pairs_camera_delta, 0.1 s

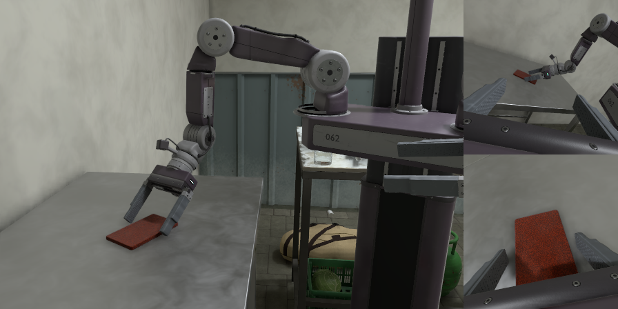R -199 160 946, -44 80 -42, -82 -15 56, 110. L 266 17 636, -84 2 55, 49 -43 76, 110. Camera 1318, -1 -96 -28

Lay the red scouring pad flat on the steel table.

R: position x=+0 y=+0 z=+0 rotation rx=+0.0 ry=+0.0 rz=+0.1 | L: position x=+0 y=+0 z=+0
